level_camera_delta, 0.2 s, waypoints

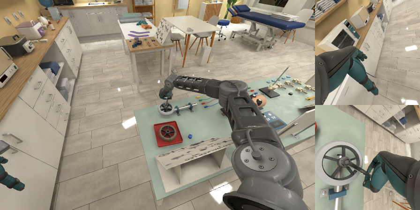R 79 672 689, 43 89 18, -87 35 34, 1, tips 17 34 107, 18 57 108, 6 44 65, -10 43 57. L -410 376 91, 0 100 0, 86 0 -51, 96, tips 15 12 123, 21 -106 124, 4 -106 125, -13 -107 122. Head -60 47. Camera 766, 0 73 68, 100 0 0

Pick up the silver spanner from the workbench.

R507499500501508500499t500503498i500496499m500500500r500500500 L500500500500500500500 E501500
